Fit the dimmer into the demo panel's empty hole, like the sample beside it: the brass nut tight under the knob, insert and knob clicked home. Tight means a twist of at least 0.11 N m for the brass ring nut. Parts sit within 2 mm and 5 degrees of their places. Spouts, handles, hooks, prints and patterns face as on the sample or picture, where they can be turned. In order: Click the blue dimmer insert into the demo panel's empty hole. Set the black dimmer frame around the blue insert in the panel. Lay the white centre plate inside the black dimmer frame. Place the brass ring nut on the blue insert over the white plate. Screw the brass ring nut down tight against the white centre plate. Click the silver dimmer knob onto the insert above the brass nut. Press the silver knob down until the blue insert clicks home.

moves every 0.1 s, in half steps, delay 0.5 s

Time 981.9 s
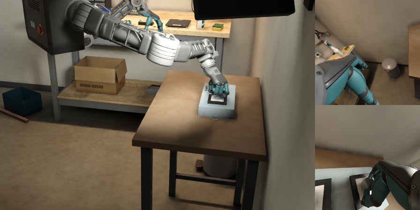C526 R568673632499600500558501418017t515524607i518567607m507545563r490543556e507605577 L493644788499600500419499442096t515512623i521394624m504394625r487393622e398644761

R498496498t499494500i499505500
R498482500t498485507i498517509m500499505r500498504
R498464502t497476516i498517518m500499506r500499505
R497432505t496473516i499512515m500500506r500500506
R498412502t500486509i500506507m500500506r500499506
R502404500t502500502m500500505
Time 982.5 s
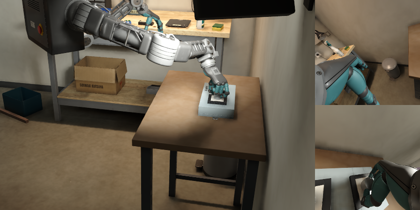C526 R568673631499600500557500418020t516523607i517571607m507545563r490543556e507605577 L493644788499600500419499442096t515512623i521394624m504394625r487393622e398644761

R502414500t502505500m500500504r500499503
R500440500500500498500
R500468500t500501500r500500501
R500488500
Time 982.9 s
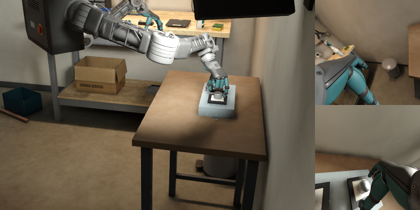C526 R568662632500600500558501418054t513497624i515588625m507544570r490541563e506602575 L492644788499600500419499442096t515512623i521394624m504394625r487393622e398644761

hold
hold
hold
Rt505503501i500504500m500499501
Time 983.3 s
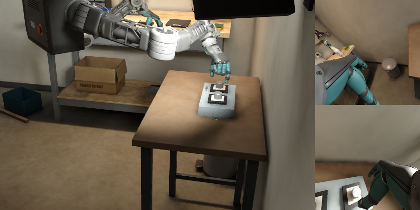C526 R568649632501600501558500418050t515503624i515590625m507544574r490540566e506599574 L493644788499600500419499442096t515512623i521394624m504394625r487393622e398644761

Rt532521499i502516497m499499515r500499507
Rt553546487i506534487m497529546r498508533
Rt550568468i508541478m497582544r495549553
Rt517576454i509532480m499602514r492593531
Rt488560460i506516488m501576485r492594496
Ri504509492m501531482r498558477
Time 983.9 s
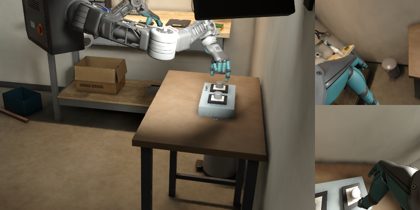C526 R568648632500600501558500418049t518504625i515593625m507543575r490540566e506598574 L493644788499600500419499442096t515512623i521394624m504394625r487393622e398644761

Rt491510493i500501499m500506495r500519486
Rt497494506i494480516m499478513r502496503
Rt495478513i490446529m499431515r503455521
Rt484465513i493420522m501404481r506412504
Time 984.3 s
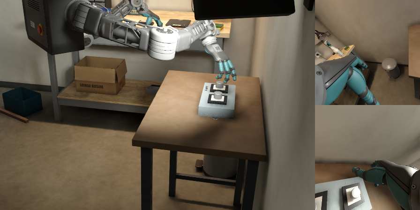C526 R568648632500600501558500418037t574582588i524637604m504632619r483608620e506598574 L493644788499600500419499442096t515512623i521394624m504394625r487393622e398644761

Rt472456503i497430507m503425454r507412465
Rt472463494m502466455r505445450
Rt480477494
Rt489489496m500499493
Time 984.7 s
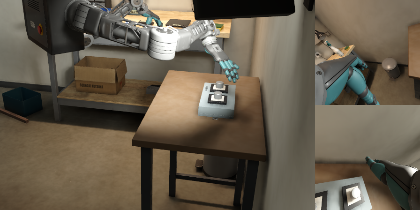C526 R568648632500600501558500418018t558599579i522629611m504633618r483638604e506598574 L493644788499600500419499442096t515512623i521394624m504394625r487393622e398644761

Rt496497498i500498500m500500497r500500494
R500510500t497497498i501496499
R500526500i500497499e500500500
R498544500i500499500e500504502
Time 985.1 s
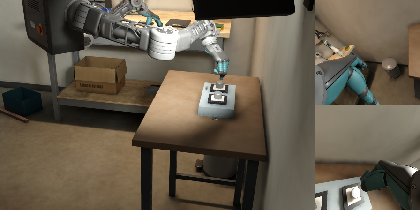C526 R568648632500600501558500418000t529552584i517551625m506544579r490541575e506598574 L493644788499600500419499442096t515512623i521394624m504394625r487393622e398644761

R498556502
R498558502
R498550500
R500532500
